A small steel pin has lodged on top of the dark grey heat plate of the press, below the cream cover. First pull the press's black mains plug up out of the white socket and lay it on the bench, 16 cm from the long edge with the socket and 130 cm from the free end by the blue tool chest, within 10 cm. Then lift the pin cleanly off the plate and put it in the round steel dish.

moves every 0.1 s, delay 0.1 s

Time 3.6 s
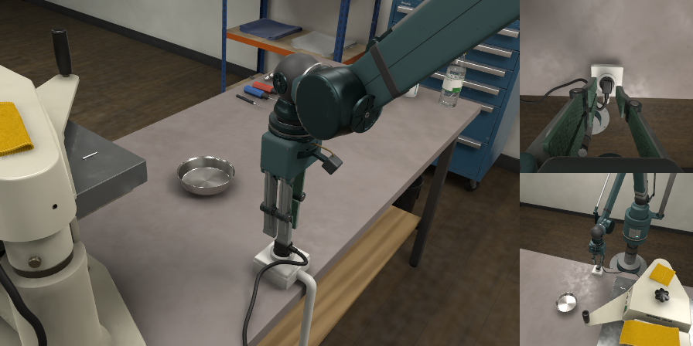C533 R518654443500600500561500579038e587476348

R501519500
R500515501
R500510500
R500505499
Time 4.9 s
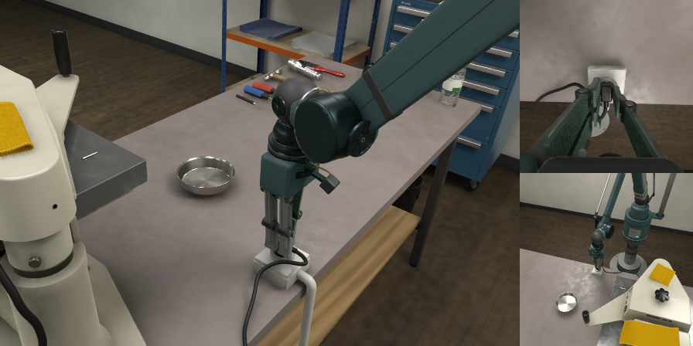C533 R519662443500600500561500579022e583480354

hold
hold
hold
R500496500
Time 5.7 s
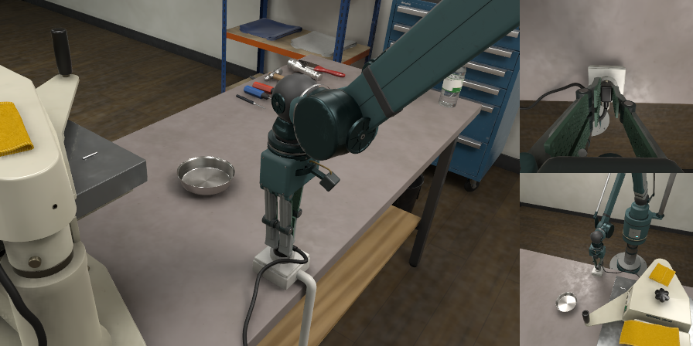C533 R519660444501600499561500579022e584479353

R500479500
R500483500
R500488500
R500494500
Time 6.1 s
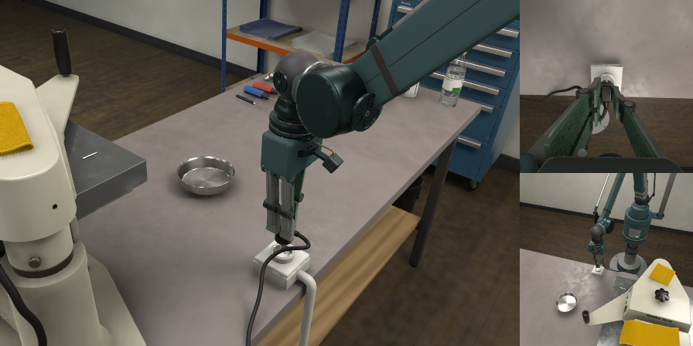C533 R519650443500600500561500579022e588475347

hold
hold
R496500499501500502500
R490501497503500504500
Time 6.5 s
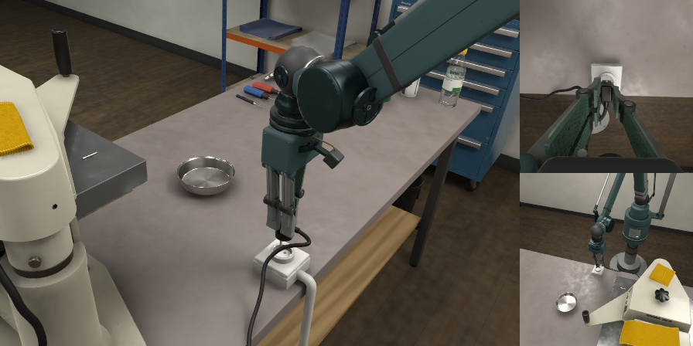C533 R519649444500600500561500579022e588475347

R481501494505500507500
R473502492507500510500
R468502491509500512500
R465503490510500513500
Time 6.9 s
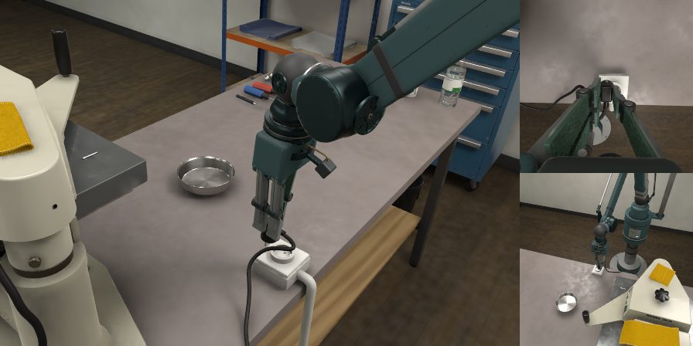C533 R510650441491599507561500579022e588473343

R464508489510500514500
R466514491510500515500
R472522493509500515500
R479528494509499514500
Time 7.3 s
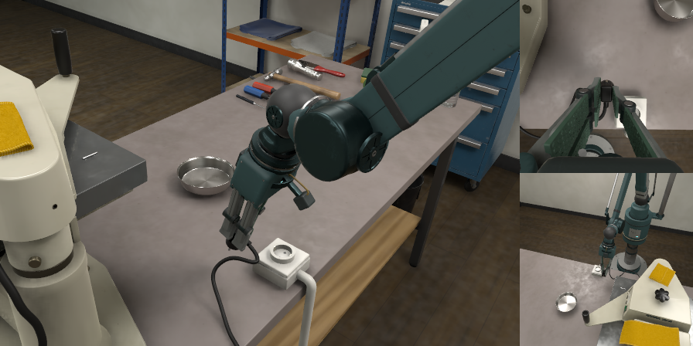C533 R495654438473594523562499579022e585473340

R487528496508499512500
R494524498506500509500
R498518500503500505500
R500511500
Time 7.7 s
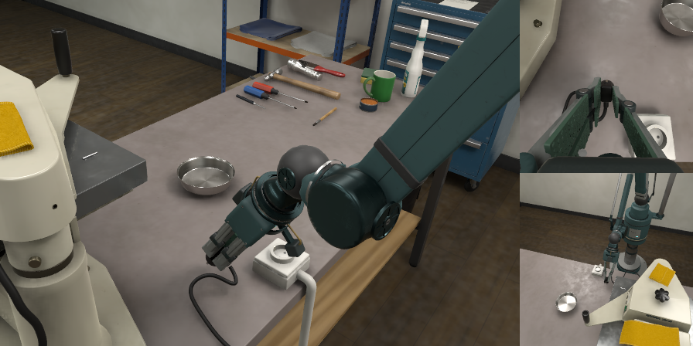C533 R488666436456583535562499579022e577479347

R501507500499499500500
R500506500499500500524
R500504500500500500500
hold
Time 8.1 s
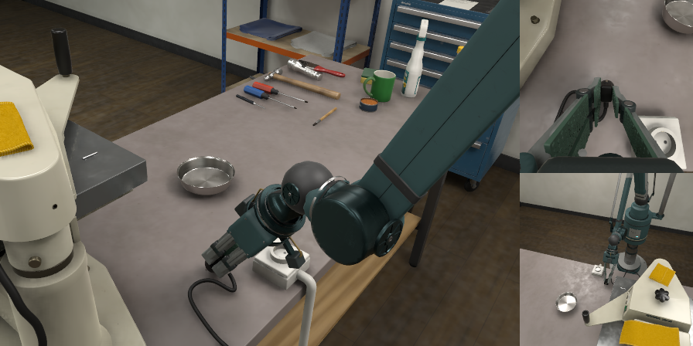C533 R488670436455582535561500579022e574482351

hold
hold
hold
hold
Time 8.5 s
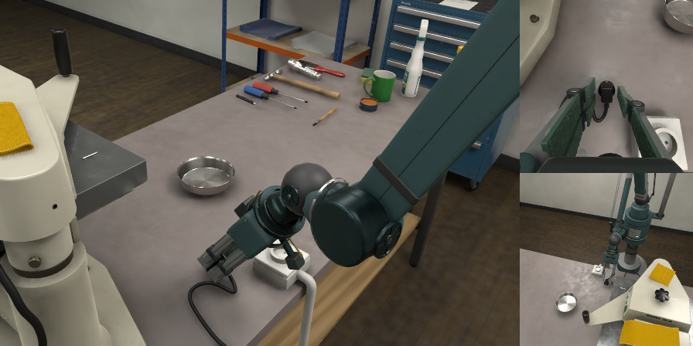C533 R488670436455582535561500579046e574482351

hold
R502495498
R505489496
R507479493500499500500
R506470492500496499497
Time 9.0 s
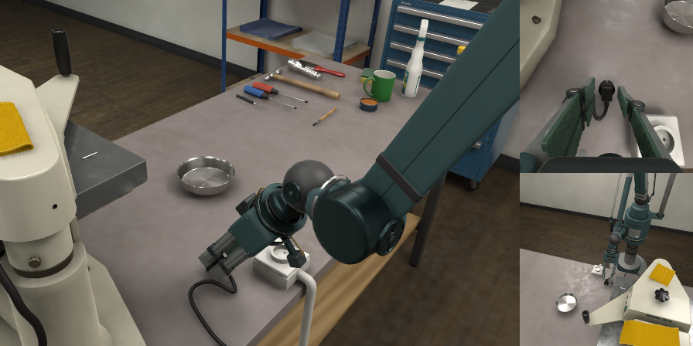C533 R489668435455582535561500579046e576480349

R500464494501491496500
R493463498502486494495
R489464500501484493500
R488464501501483494500
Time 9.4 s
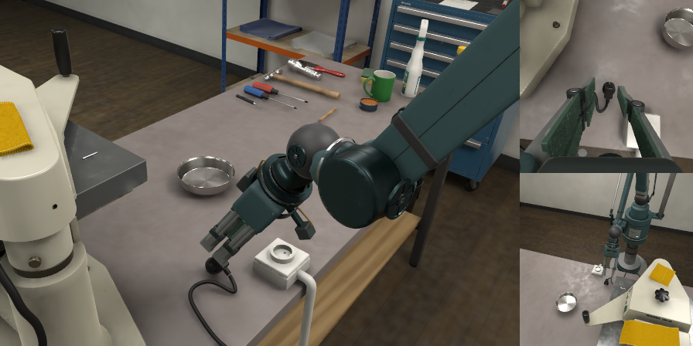C533 R489651432457586528547495588041e588470336

R486464502502483495500
R486464502502483495496
R486464501502483494500
R486464501502483494500
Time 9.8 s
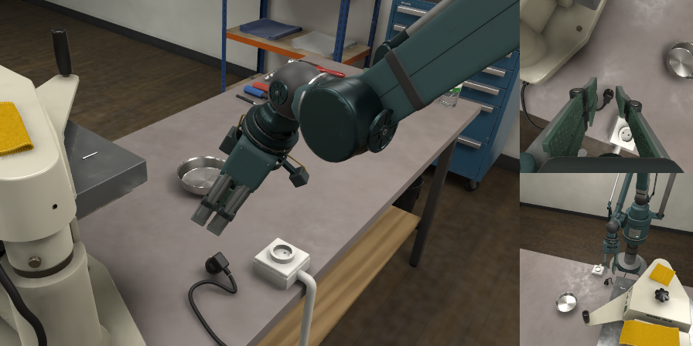C533 R484636433460590519525491596037e592467331

R486464501502483495500
R486465502501483494496
R485464502501484494500
R483465502502484494500
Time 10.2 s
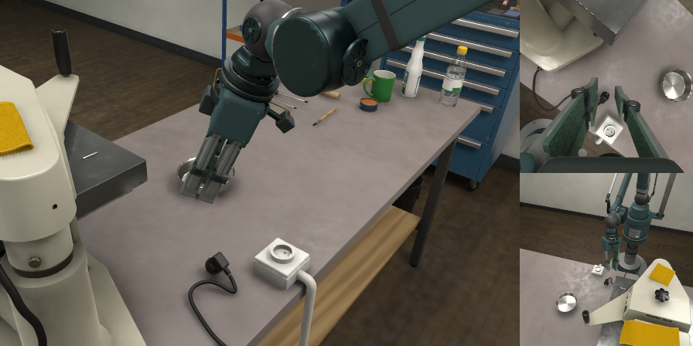C533 R478620433467594511498488599033e594466327

R481467501502483494500
R478469501501483494496
R474472502501483494500
R470476502501483494500
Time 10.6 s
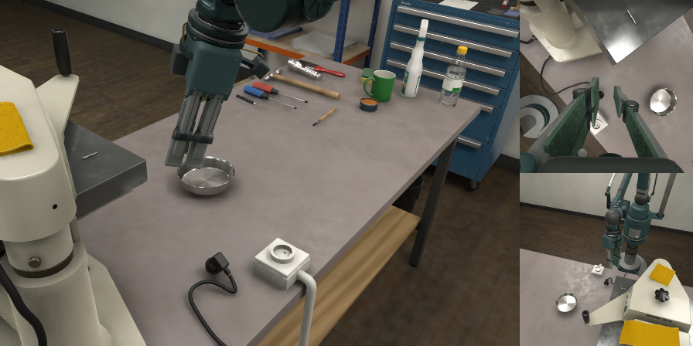C533 R470605434475597504472489595029e591466327

R465483502502484494500
R463489502502484494496
R461496501501483494500
R460501502501483494500
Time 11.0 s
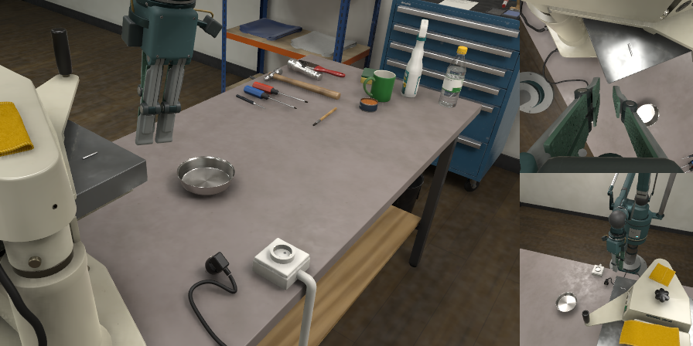C533 R455596435486599501448492585025e580472332

R460504501502483493500
R462506501502484494497
R466512502501487495500
R472517501501491497500
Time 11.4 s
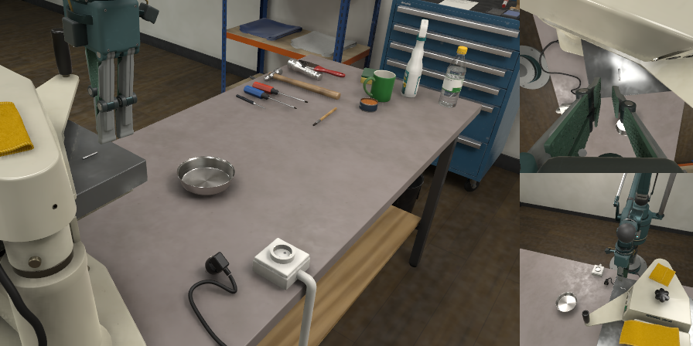C533 R438597436497600500427498568022e563482340

R483518500501495499500
R494513500
R499507501
R500502500
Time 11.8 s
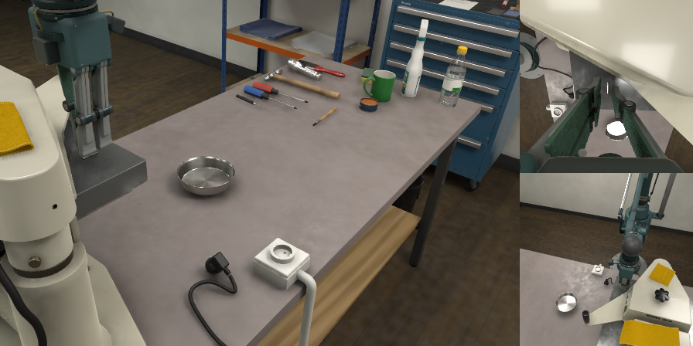C533 R430604436501600500421501561022e555489343

hold
hold
R500500500500500500491
R499502500
R498504500500499500500
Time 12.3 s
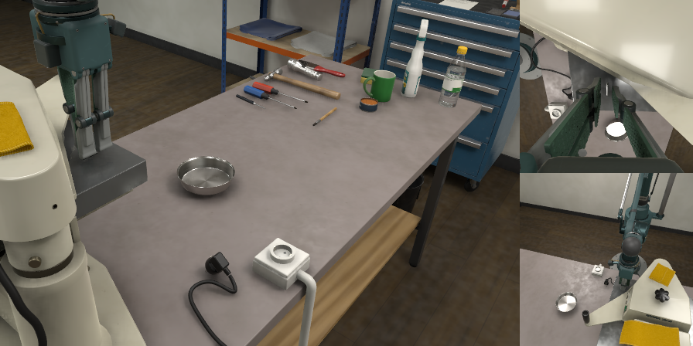C533 R430605436500600500421500561022e555489343

R499505500
R499505500500499500500
R499505501
R499505500
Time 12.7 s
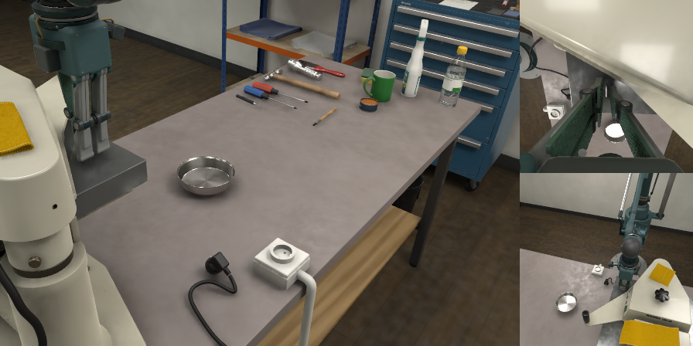C533 R429607436500600500420500560013e554490344

R500504500
hold
R500502500
R500503500
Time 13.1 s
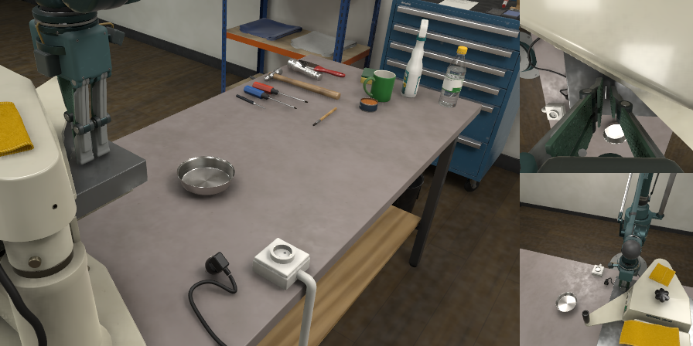C533 R429608437500600500420500560013e554490344

R500503500
R500503500
R500500500
R500500500500500500500
hold
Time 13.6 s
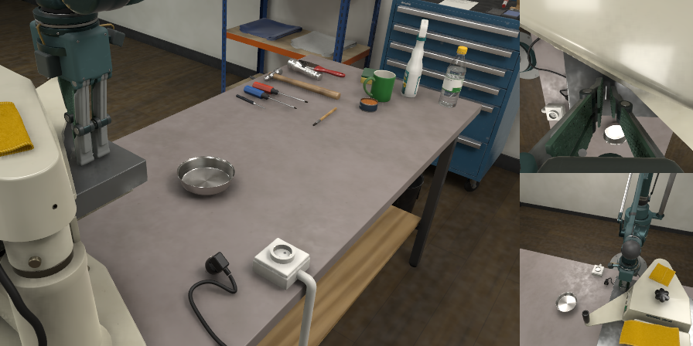C533 R429609437500600500420500560013e554490344

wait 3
R500501500
R500502500500500500487
hold
hold
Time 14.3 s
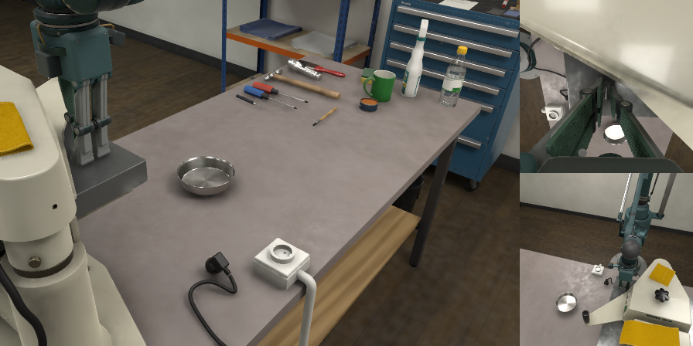C533 R429609436500600500420500560013e554490344

hold
hold
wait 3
R500496500
R500489502
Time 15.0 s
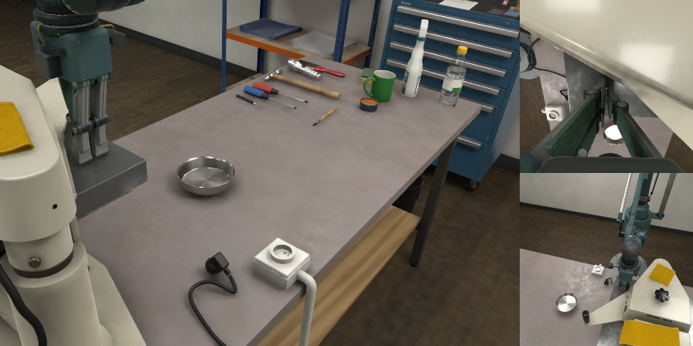C533 R429609436500600500420500560003e554490344

R504479507
R508473516
R515481530
R521494543
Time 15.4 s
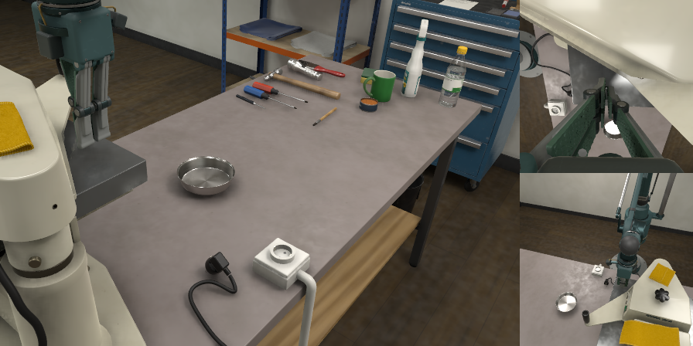C533 R431601440501600500420500560003e555489345

R524501549
R525504549
R524510549
R523515547
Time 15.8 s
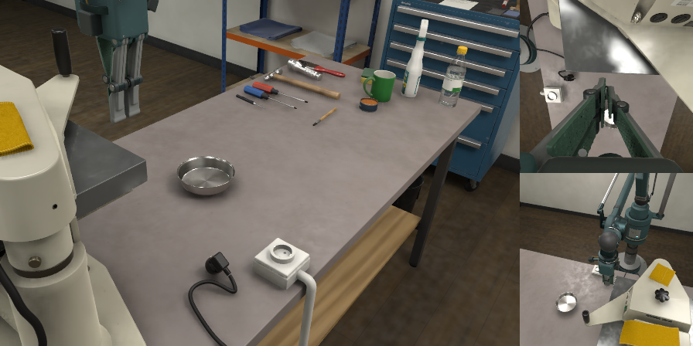C533 R441600460500600499420501560003e558493354

R522520545
R521525543
R520529540
R519532538
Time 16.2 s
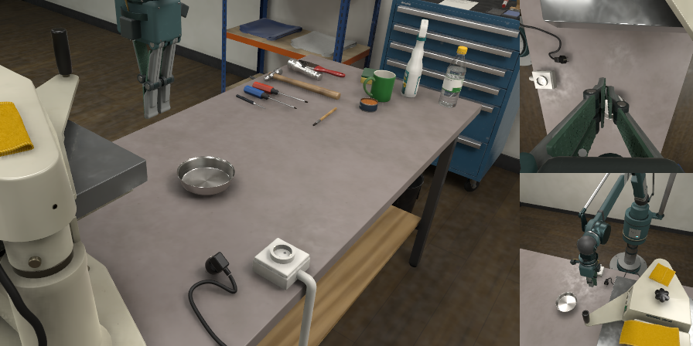C533 R452608480500600499420500560003e559499365

R519533538
R518534537
R518534537
R518534537
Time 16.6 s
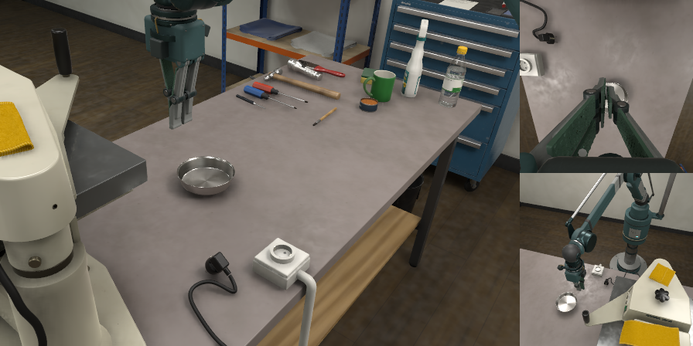C533 R461623497500600499420500560003e559509376

R518536536
R516538533
R514542528
R511545521
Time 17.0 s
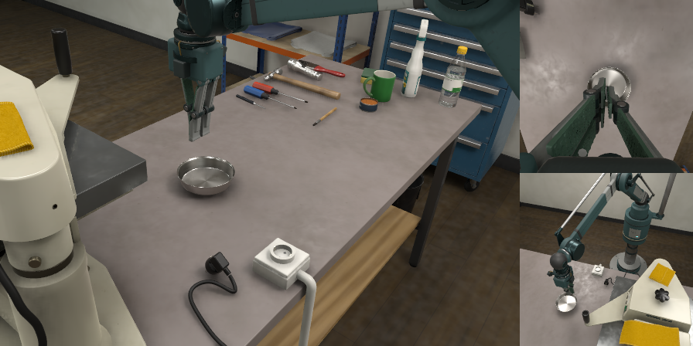C533 R469640513500600499420500560003e559521387

R507544514
R504538508
R501526503
R500516501
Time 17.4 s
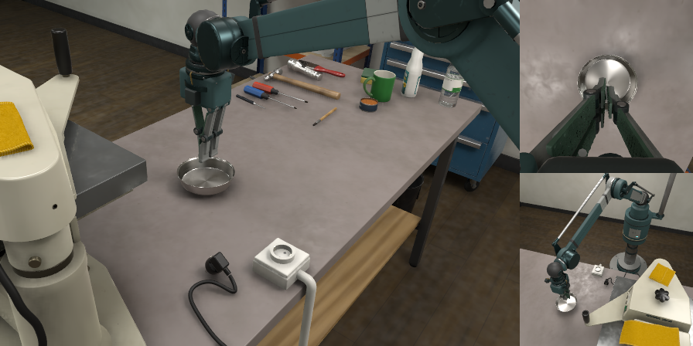C533 R473659520500600500420500560003e558531394

R500506499
hold
hold
hold
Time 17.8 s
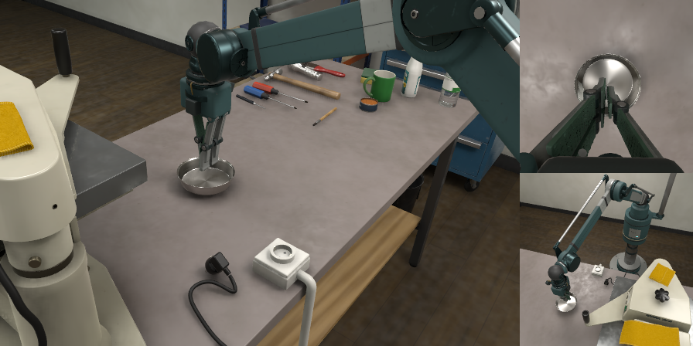C533 R473663520500600500420500560003e557533395

R500505500
R500510500
R500517500
R500520500
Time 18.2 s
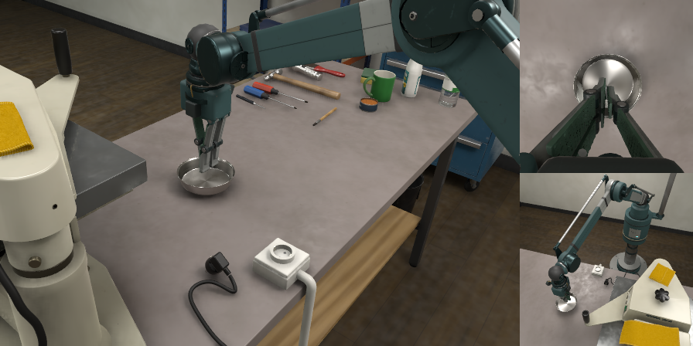C533 R473665520500600500420500560003e557534395

R499517501
R500511500
R500508500
R500507500
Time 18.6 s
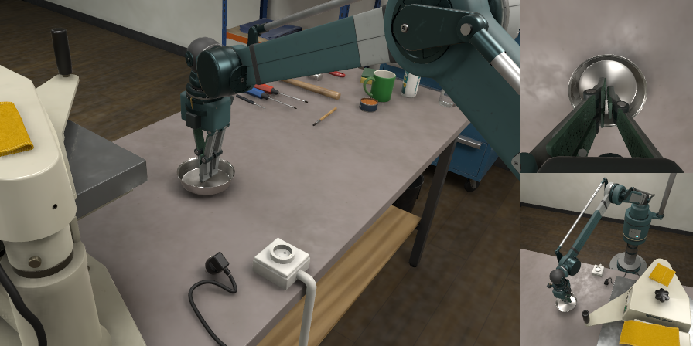C533 R473673520500600500420500560003e556537397

hold
hold
hold
R500500500500500500510
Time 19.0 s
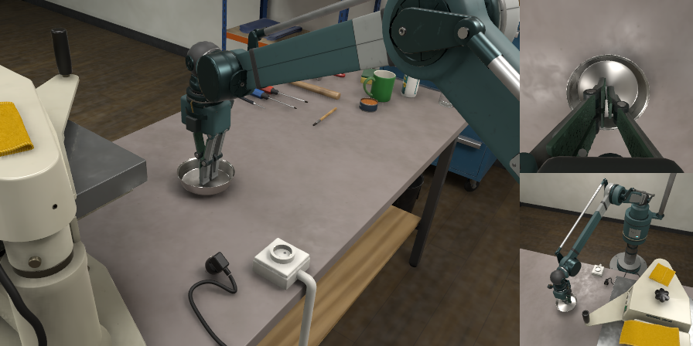C533 R473674520500600500420500560003e556538397

R500500500500500500506
hold
hold
hold
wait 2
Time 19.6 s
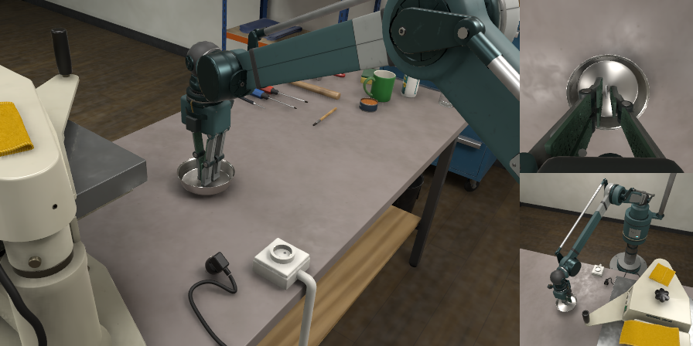C533 R473674520500600500420500560012e556538397

hold
R500497500
R500492500
R500483500500500500510
R500473500
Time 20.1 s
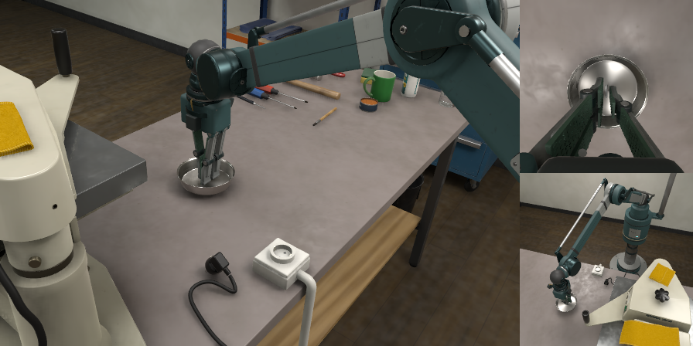C533 R473673520500600500420500560012e556537397

R500463500500500500535
R500455500
R500455500500500500540
R500460499500500500540
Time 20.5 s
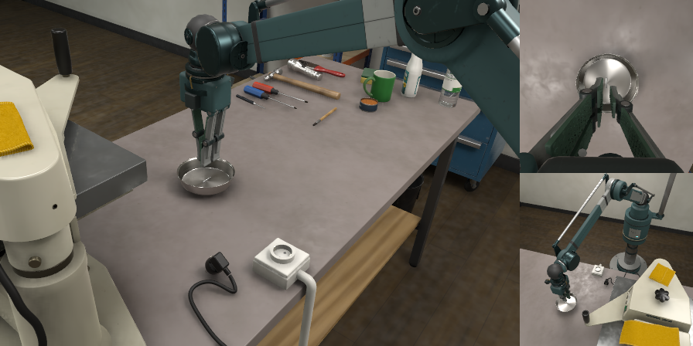C533 R473657520500600500420500560021e558531394

R500470500500500500530
R500480500
R500491501
R500497500
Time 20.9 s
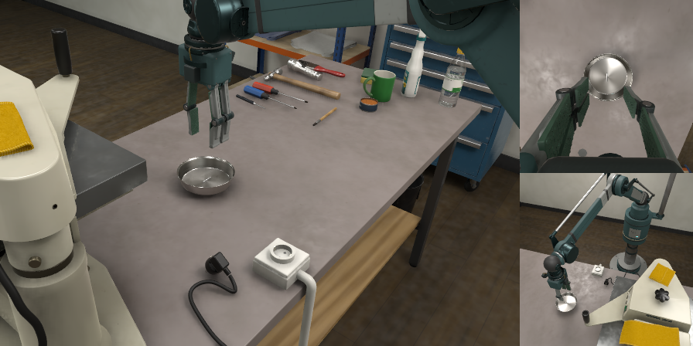C533 R473643520501600500420501560071e560525392

R500499500
hold
hold
hold
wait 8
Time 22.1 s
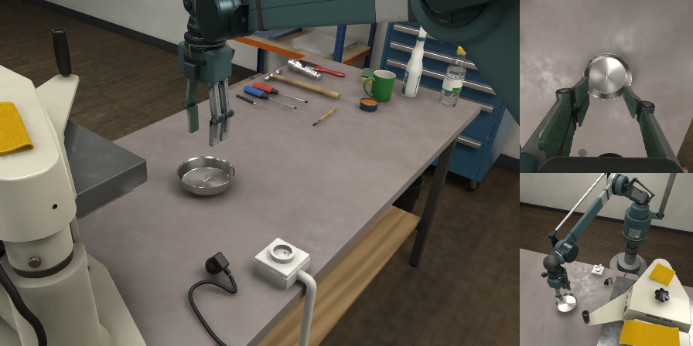C533 R473642520500600500420501560071e560525391

hold
hold
hold
hold
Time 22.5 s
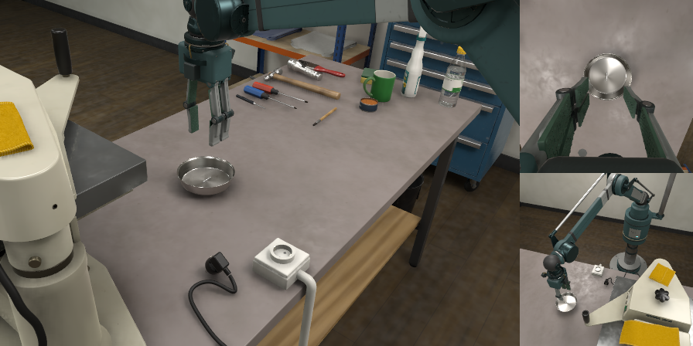C533 R473642520500600500420501560071e560525391

done
